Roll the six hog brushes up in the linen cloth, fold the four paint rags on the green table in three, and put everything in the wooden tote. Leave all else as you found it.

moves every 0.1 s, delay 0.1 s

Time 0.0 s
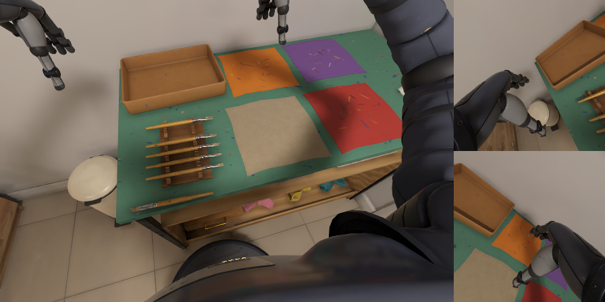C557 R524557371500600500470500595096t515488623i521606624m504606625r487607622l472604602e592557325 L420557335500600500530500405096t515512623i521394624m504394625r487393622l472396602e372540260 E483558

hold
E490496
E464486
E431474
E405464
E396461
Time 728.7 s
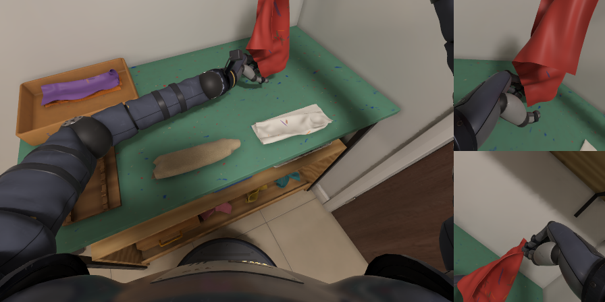C558 R532534394468585542450447569000t515547623i522551626m505543623r488547622l472549609e600552307 L528604389587546517510517402042t515482625i521424625m504425625r488424622l473422609e424586309 E500558

hold
Lt500498500i500502500m500502500r500502500l500501500
Lt500494500i500505500m500505500r500505500l500504500
Lr500505500
Lt500495500i500505500m500505500r500505500l500504500
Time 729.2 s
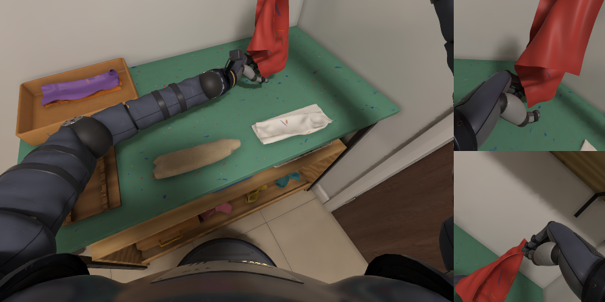C558 R532534394468585542450447569000t515547623i522551626m505543623r488547622l472549609e600552307 L528604389587546517510517402039t515480625i521426625m504426625r488426622l473423609e424586309 E500558

Lt500495500i500505500m500505500r500505500l500504500
Lt500496500i500505500m500505500r500505500l500505500
Lt500495500i500505500m500505500r500505500l500505500
Lt500495500i500505500m500505500r500505500l500505500
Lt500495500i500505500m500505500r500505500l500505500
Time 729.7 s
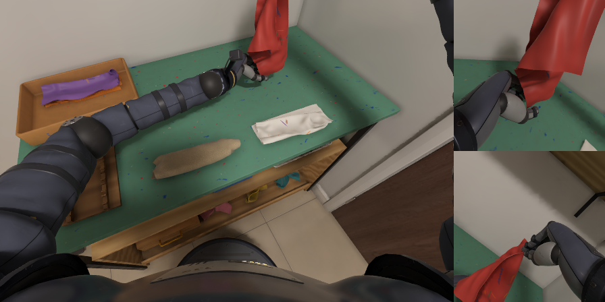C558 R532534394468585542450447569000t515547623i522551626m505543623r488547622l472549609e600552307 L528604389587546517510517402025t515473625i521433625m504433625r488433622l473430609e424586309 E500558

Lt500495500i500505500m500505500r500505500l500505500
Lt500495500i500505500m500505500r500505500l500505500
Lt500495500i500505500m500505500r500505500l500505500
Lt500495500i500505500m500505500r500505500l500505500
Lt500495500i500506500m500505500r500505500l500506500
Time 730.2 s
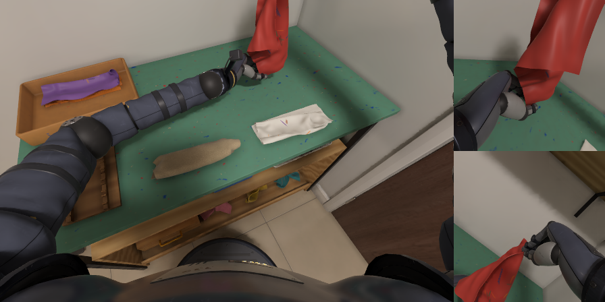C558 R532534394468585542450447569000t515547623i522551626m505543623r488547622l472549609e600552307 L528604389587546517510517402010t515466625i521441626m504441625r488441622l472437609e424586309 E500558

Lt499495500i500506500m500505500r500505500l500506500
Lt499495500i500506500m500505500r500505500l500506500
Lt500494500i500506499m500505500r500505500l500506500
Lt500493499i500507498m500506499r500506500l500506500
Lt500492499
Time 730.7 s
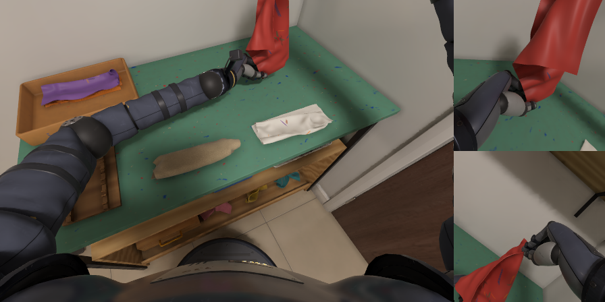C558 R532534394468585542450447569000t515547623i522551626m505543623r488547622l472549609e600552307 L528604389587546517510517402000t515461625i521447626m504448626r488448622l472446610e424586309 E500558

Lt501487495i499509497
Lt503475489i498515494m501506496
Lt504462482i497522490m501511494
hold
hold
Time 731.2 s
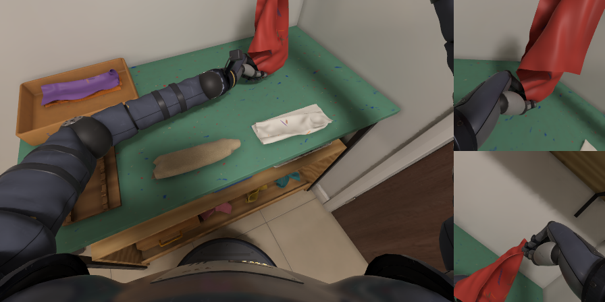C558 R532534394468585542450447569000t515547623i522551626m505543623r488547622l472549609e600552307 L528604389587546517510517402000t515459625i523449626m504451625r488453622l472451609e424586309 E500558

Li497523489
Lt505464482
hold
hold
Li497523489
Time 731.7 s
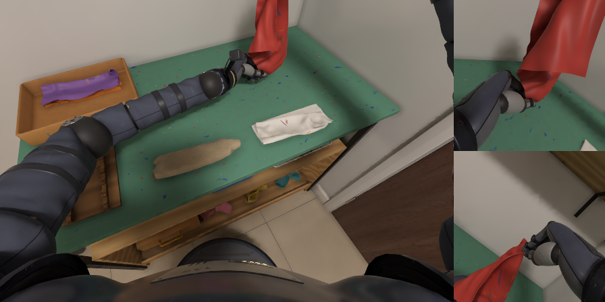C558 R532534394468585542450447569000t515547623i522551626m505543623r488547622l472549609e600552307 L528604389587546517510517402000t514457625i522447626m502454625r488454622l472451609e424586309 E500558

hold
hold
hold
hold
hold
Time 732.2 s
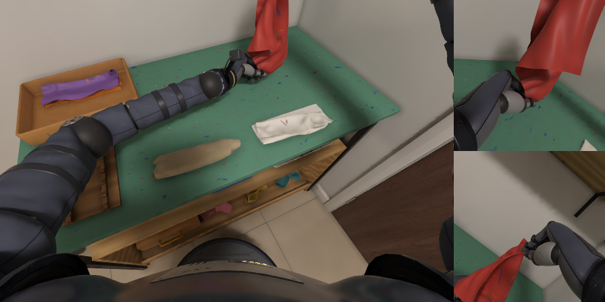C558 R532534394468585542450447569000t515547623i522551626m505543623r488547622l472549609e600552307 L528604389587546517510517402000t514456625i522447626m502454625r488454622l472451609e424586309 E500558

hold
hold
hold
hold
hold
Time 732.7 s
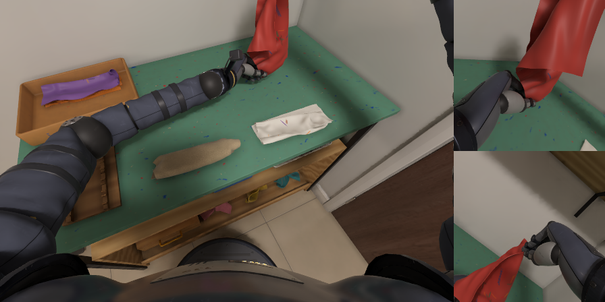C558 R532534394468585542450447569000t515547623i522551626m505543623r488547622l472549609e600552307 L528604389587546517510517402000t514456625i522447626m502454625r488454622l472451609e424586309 E500558

R500500500500501500500 L494498497500500501500
R501501500 L487496493
R502502500500502500500 L482493490500499502500
R502503501500502500500 L479491489500499503500e476490497
R503505502499502500500 L478489489500499504500
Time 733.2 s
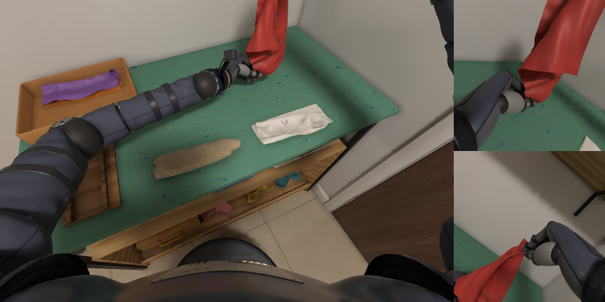C558 R532535394468585542452447570000t515547623i523551626m505543623r488547622l472549609e600552306 L523602387586548518511517402000t514456625i522447626m502454625r488454622l472451609e419585308 E500558

R504506502499502500500 L478488489500499504500
R505506502499502500500 L478486488501499505500
R505506502498502500500 L479485488501498506500
R506508502498502501500 L481483489500498506500
R506509503498502501500 L483481490500498507500
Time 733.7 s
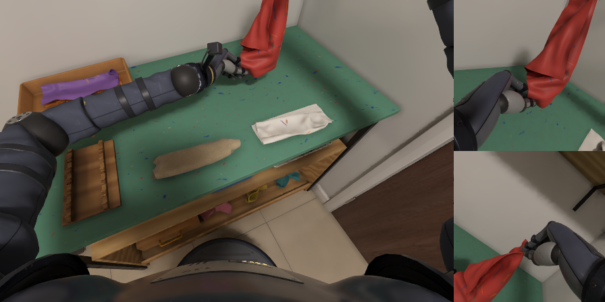C558 R534537395470586542454448572000t515547623i523551626m505543623r488547622l472549609e601553306 L512596381581554521512519403000t514456625i522447626m503454625r488454622l472451609e405578306 E500558

R507510503498501501500 L484479491501497508500e487477500
R507511503497501501500 L485478491502497509500e488476500
R508511503497501501500 L487476491502497509500e492477501
R508512503497500501500 L489475492501496509500e494475502
R509513503497500502500e504503497 L490474493501496510500
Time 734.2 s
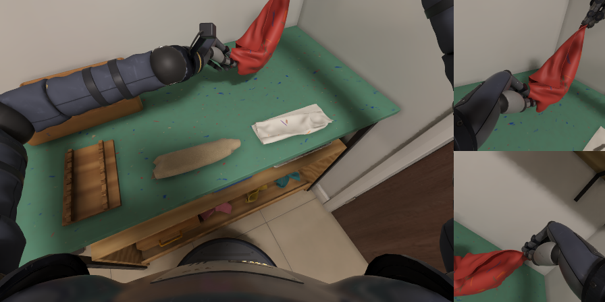C558 R538543397469587538457452576000t515547623i523551626m505543623r488547622l472549609e602555305 L501584376570566527514524404000t515456625i522447627m503454624r488454622l472451609e398566305 E500558

R510514503496501503500 L492474493502496511500
R510513503496501503500 L494474493502496511500
R509513503496500502500 L495475494502496510500
R507512503497500502500 L496477496502497509500
R506510503497500502500 L497480497502497508500
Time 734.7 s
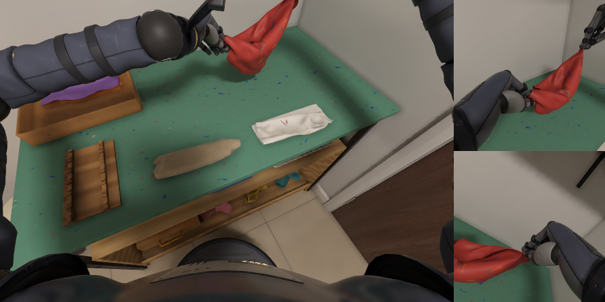C558 R543551399466588532459456580000t515547623i523551626m505543623r488547622l472549609e604558303 L496571372554577535517530406000t515456625i522447627m503454624r488454622l472451609e398553307 E500558

R505508502 L498484498501498506500
R504506501498500501500 L500488498501498505500
R503503501 L500493499
R501501500
hold
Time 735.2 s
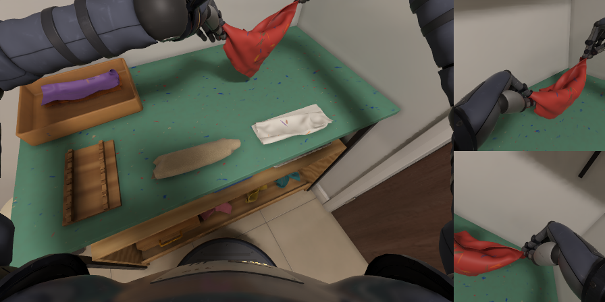C558 R546555400463589528461458582000t515547623i523551626m505543623r488547622l472549609e604560303 L495563371544581538517534408000t515456625i522447627m503454624r488454622l472451609e401547309 E500558

hold
hold
hold
hold
hold
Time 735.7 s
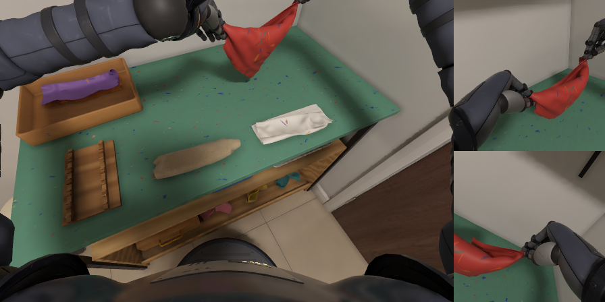C558 R546556400463589528461458582000t515547623i523551626m505543623r488547622l472549609e604560303 L495563371544581538518534408000t515456625i522447627m503454624r488454622l472451609e401547309 E500558

hold
hold
hold
hold
hold
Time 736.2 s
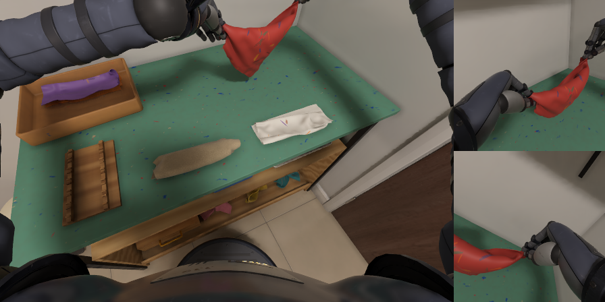C558 R546555400463589528461458582000t515547623i523551626m505543623r488547622l472549609e604560303 L495563371544581538518534408000t515456625i522447627m503454624r488454622l472451609e401547309 E500558

hold
hold
hold
hold
hold
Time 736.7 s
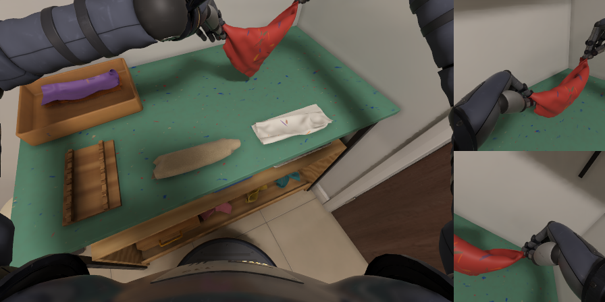C558 R546555400463589528461458582000t515547623i523551626m505543623r488547622l472549609e604560303 L495563371544581538518534408000t515456625i522447627m503454624r488454622l472451609e401547309 E500558

hold
hold
hold
hold
hold
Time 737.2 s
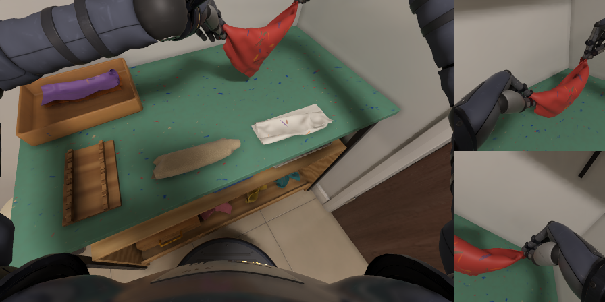C558 R546555400463589528461458582000t515547623i523551626m505543623r488547622l472549609e604560303 L495563371544581538518534408000t515456625i522447627m503454624r488454622l472451609e401547309 E500558

hold
hold
R496505498498499502500 L501494500500499502500
R492510496496498504500 L503488501501498504500
R489515494495498505500 L505483501502498506500e510482504
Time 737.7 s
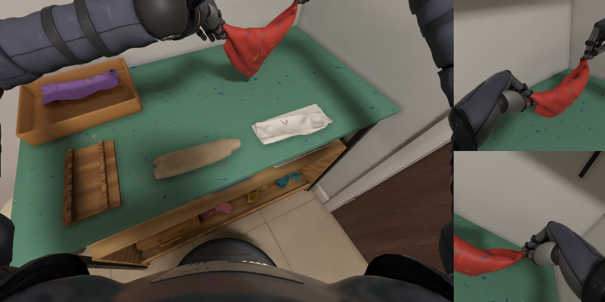C558 R545556400463589528461458582000t515547623i523551626m505543623r488547622l472549609e604560303 L495563371543582538518534408000t515456625i522447627m503454624r488454622l472451609e402546309 E500558

R487518493494498506500 L506479501502498507500
R486519493493497507500 L506477501502497507500
R486519493493496507500 L506477502502496507500
R485520493493496507500 L506477502502496508500
R485521493493497507500 L506477502502497508500
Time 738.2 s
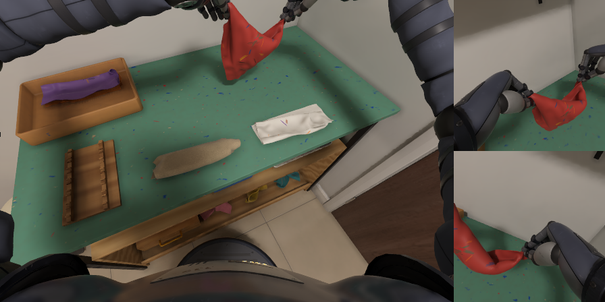C558 R537566395451586514461464584000t515547623i523551626m505543623r488547622l472549609e603566303 L497551372530585544518540410000t515455625i522446627m503454624r488454622l472451609e409536312 E500558

R485520492493497507500 L506477501503497508500
R485520492493497507500e497510499 L506478501503497507500e517479500
R485520493493497506500 L505479502502497507500
R487518493494497506500 L505479502502497507500
R488516494495497506500 L505482501502497506500
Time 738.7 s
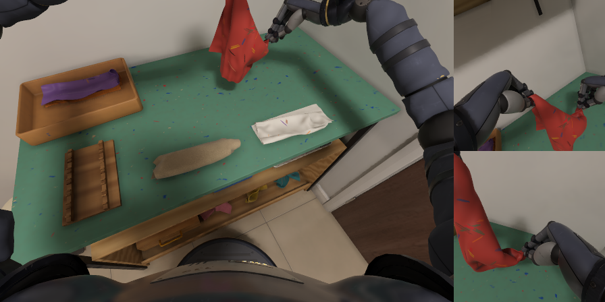C558 R529576391441581501460469586000t515547623i523551626m505543623r488547622l472549609e600573303 L500540373516586548517546413000t515455625i522446627m503454624r488454622l472451609e419525312 E500558

R489514495495497505500 L504485501501498505500
R491511496496498504500 L503487501501498504500
R493509496497499503500 L502490500501498503500
L502494500
hold
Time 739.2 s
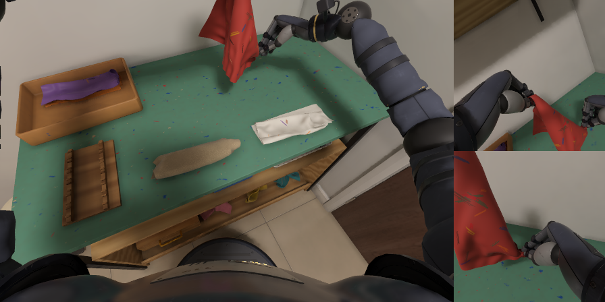C558 R523584387433574491458474587000t515547623i523551626m505543623r488547622l472549609e598578302 L502531374505586551516550415000t515455625i522446627m503454624r488454622l472451609e426519312 E500558

R500500500
hold
hold
R503499501t504524487i497482492m500498498r500502500l499502500
R505498503t502506496i498496498m499507502r500507500l498509501
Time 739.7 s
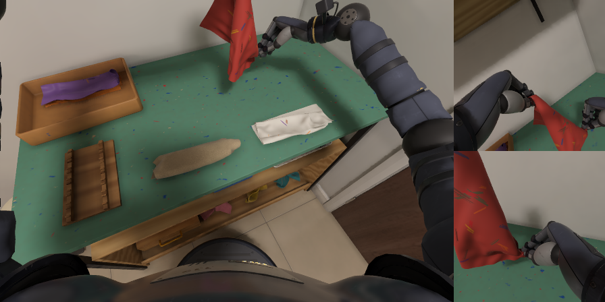C558 R523584387433574490458474587000t515547623i523551626m505543623r488547622l472549609e597578302 L502530374504586551516550415000t515455625i522446627m503454624r488454622l472451609e426519312 E500558

R507496504t501483501i499516500m499529505r499524501l498523501
R509496504t501472502i501521500m498532503r499525500l501527500
R510496504499499501500t501467502i501523499m499530504r500519500l502521499
R511495504499499502500i500516499m501513499r501509499l502509499
R511496504498499502500t500491500i499506499m501504499r501506499l501504499
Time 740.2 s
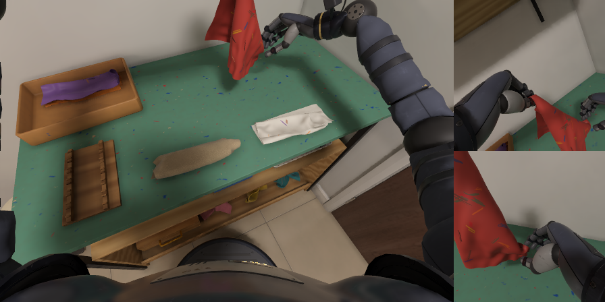C558 R527582389433573490458474587032t515524625i522571626m503573626r487572622l472576610e597577303 L502530374505586551516550415000t515455625i522446627m503454624r488454622l472451609e426519312 E500558

R511497504498499502500t500499500
R511497504497499503500l500501500
R511496504497499504500r500501500
R511496504497499505500
R511497503496499505500
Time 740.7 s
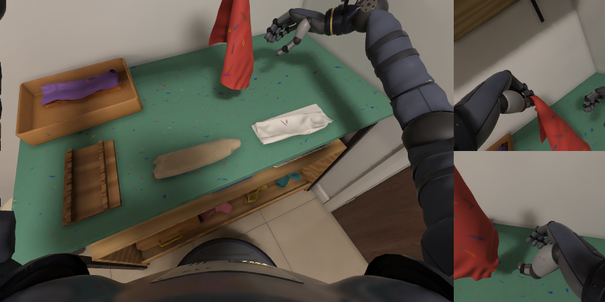C558 R532581391430570485458476587045t516516624i521577625m504577626r488577621l472580609e596576304 L502530374505586551516550415000t515455625i522446627m503454624r488454622l472451609e426519312 E500558

R511497503496499505500
R510497503496498505500
R509498502496498505500
R508499501497499504500
R506499501498499503500
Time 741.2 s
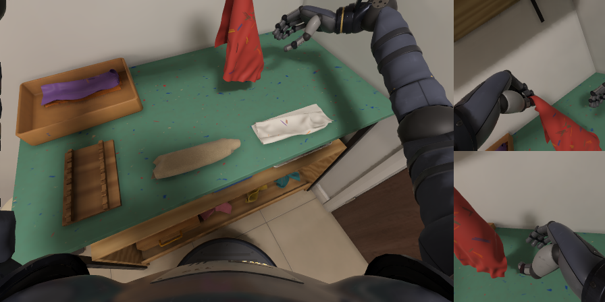C558 R538579393424561479458478588045t516517624i521577625m504577626r488578621l472579609e593574306 L502530374505586551516550415000t515455625i522446627m503454624r488454622l472451609e426519312 E500558

R505498501498499503500
hold
R501500500
hold
hold
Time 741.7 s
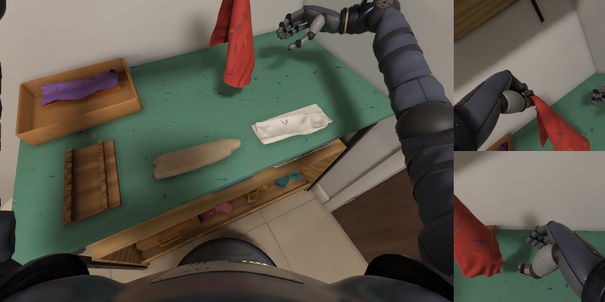C558 R541578393421556475457479588045t516517624i521577625m504577626r488578621l472579609e592573307 L502530374505586551516550415000t515455625i522446627m503454624r488454622l472451609e426519312 E500558

hold
hold
hold
hold
hold
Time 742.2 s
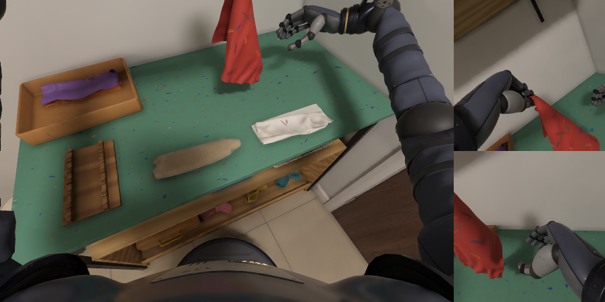C558 R541578393421556475457479588045t516517624i521577625m504577626r488578621l472579609e592573307 L502530374505586551516550415000t515455625i522446627m503454624r488454622l472451609e426519312 E500558

hold
hold
hold
hold
hold
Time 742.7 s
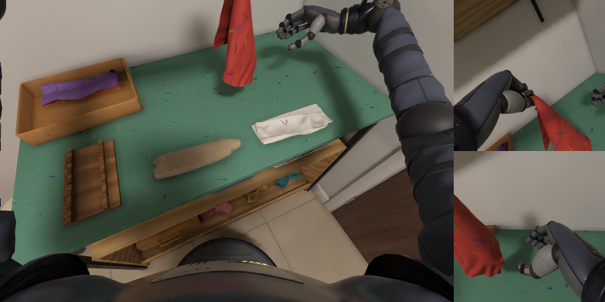C558 R541578393421556475458479588045t516517624i521577625m504577626r488578621l472579609e592573307 L502530374505586551516550415000t515455625i522446627m503454624r488454622l472451609e426519312 E500558

hold
hold
hold
hold
hold
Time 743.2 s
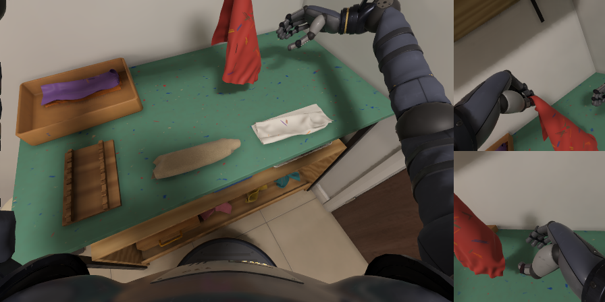C558 R541578393421556475458479588045t516517624i521577625m504577626r488578621l472579609e592573307 L502530374505586551516550415000t515455625i522446627m503454624r488454622l472451609e426519312 E500558

hold
hold
hold
hold
hold
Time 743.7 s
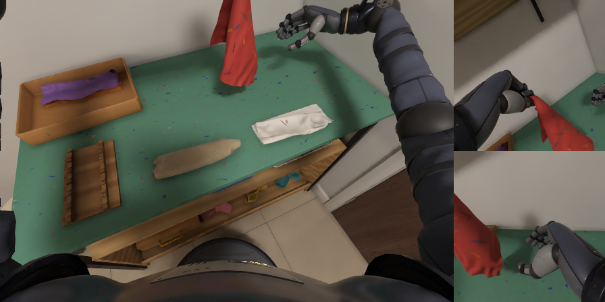C558 R541578393421556475458479588045t516517624i521577625m504577626r488578621l472579609e592573307 L502530374505586551516550415000t515455625i522446627m503454624r488454622l472451609e426519312 E500558

hold
hold
hold
hold
hold
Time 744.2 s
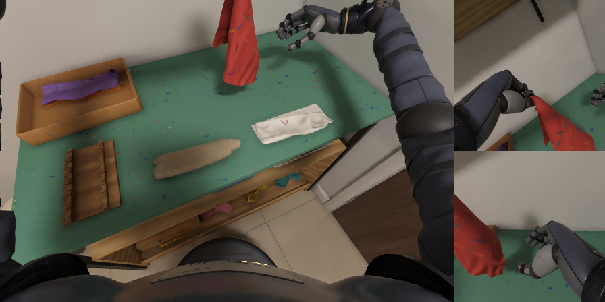C558 R541578393421556475458479588045t516517624i521577625m504577626r488578621l472579609e592573307 L502530374505586551516550415000t515455625i522446627m503454624r488454622l472451609e426519312 E500558

hold
hold
hold
hold
hold
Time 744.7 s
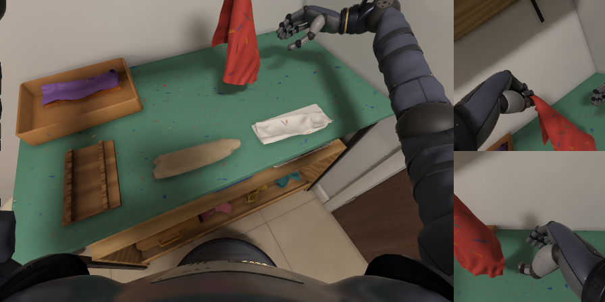C558 R541578393421556475458479588045t516517624i521577625m504577626r488578621l472579609e592573307 L502530374505586551516550415000t515455625i522446627m503454624r488454622l472451609e426519312 E500558

hold
hold
hold
hold
hold
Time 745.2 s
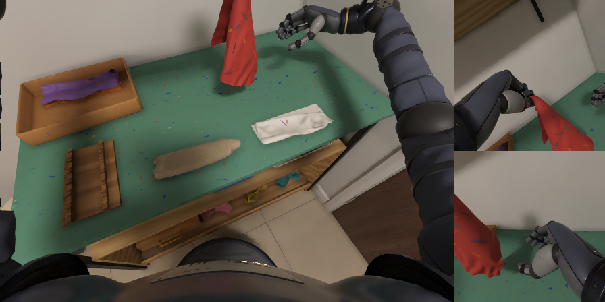C558 R541578393421556475458479588045t516517624i521577625m504577626r488578621l472579609e592573307 L502530374505586551516550415000t515455625i522446627m503454624r488454622l472451609e426519312 E500558

hold
hold
hold
hold
hold
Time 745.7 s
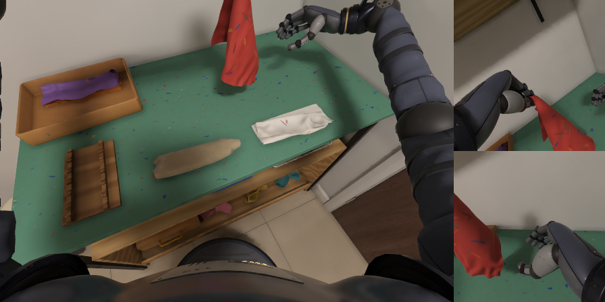C558 R541578393421556475458479588045t516517624i521577625m504577626r488578621l472579609e592573307 L502530374505586551516550415000t515455625i522446627m503454624r488454622l472451609e426519312 E500558

hold
hold
hold
hold
hold
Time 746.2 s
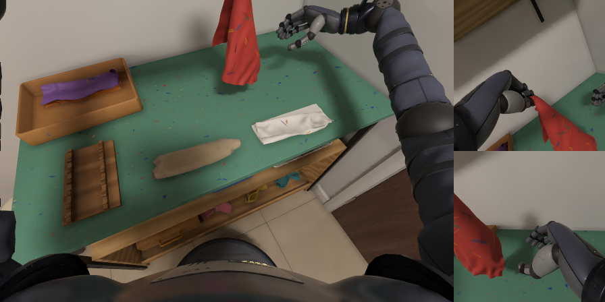C558 R541578393421556475458479588045t516517624i521577625m504577626r488578621l472579609e592573307 L502530374505586551516550415000t515455625i522446627m503454624r488454622l472451609e426519312 E500558

hold
hold
hold
hold
hold
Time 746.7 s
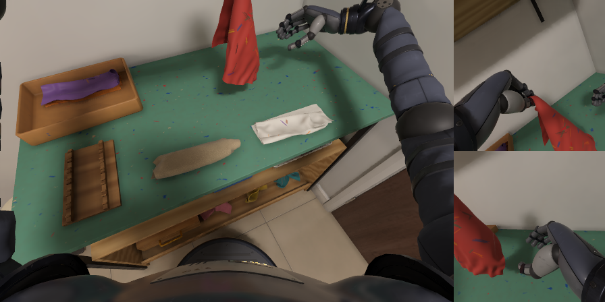C558 R541578393421556475458479588045t516517624i521577625m504577626r488578621l472579609e592573307 L502530374505586551516550415000t515455625i522446627m503454624r488454622l472451609e426519312 E500558

hold
hold
hold
hold
hold
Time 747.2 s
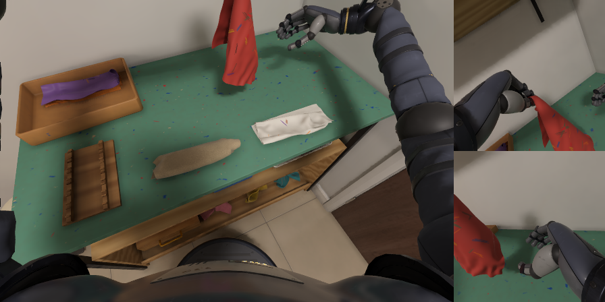C558 R541578393421556475458479588045t516517624i521577625m504577626r488578621l472579609e592573307 L502530374505586551516550415000t515455625i522446627m503454624r488454622l472451609e426519312 E500558

hold
hold
hold
hold
hold
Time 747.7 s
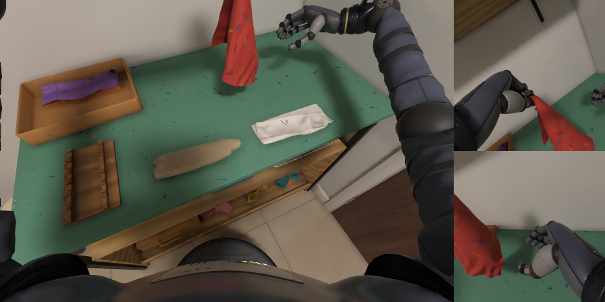C558 R541578393421556475458479588045t516517624i521577625m504577626r488578621l472579609e592573307 L502530374505586551516550415000t515455625i522446627m503454624r488454622l472451609e426519312 E500558

hold
hold
hold
hold
hold
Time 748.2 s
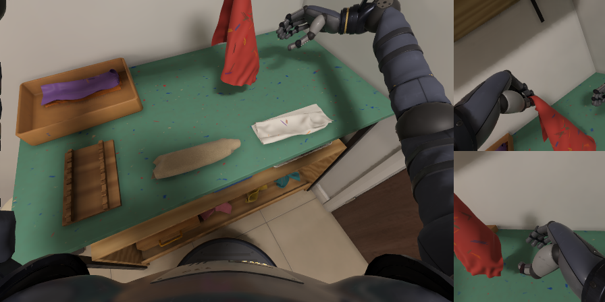C558 R541578393421556475458479588045t516517624i521577625m504577626r488578621l472579609e592573307 L502530374505586551516550415000t515455625i522446627m503454624r488454622l472451609e426519312 E500558

hold
hold
hold
hold
hold
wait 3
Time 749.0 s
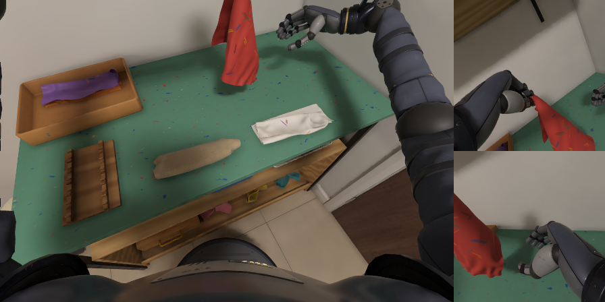C558 R541578393421556475458479588045t516517624i521577625m504577626r488578621l472579609e592573307 L502530374505586551516550415000t515455625i522446627m503454624r488454622l472451609e426519312 E500558

hold
hold
hold
hold
hold
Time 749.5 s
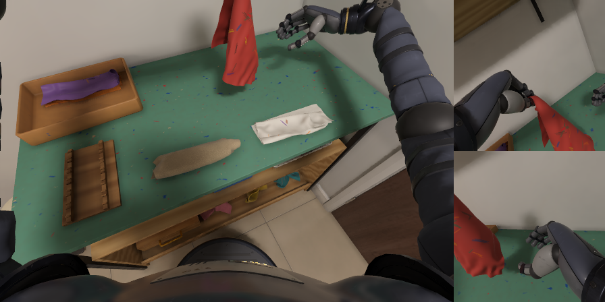C558 R541578393421556475458479588045t516517624i521577625m504577626r488578621l472579609e592573307 L502530374505586551516550415000t515455625i522446627m503454624r488454622l472451609e426519312 E500558

hold
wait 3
L499500499499504501500
R500499499499499500500 L499500498498508501500
R499499498499498500500 L499500497496510500500
L499500496495512501500e486502497
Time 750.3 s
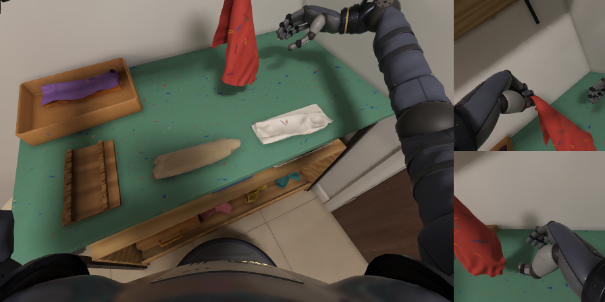C558 R541578393421556474457480588045t516517624i521577625m504577626r488578621l472579609e592573308 L502530374508587549509548413000t515455625i522446627m503455624r488454622l472451609e424520312 E500558

R499499499500498500500 L499500496496513501500e485502496
R500498498499497499500 L500499495496513501500
R500498498 L499500496495514501500
R500499498500498500500 L499501497495514502500
R500500498500498500500 L499501496496514502500
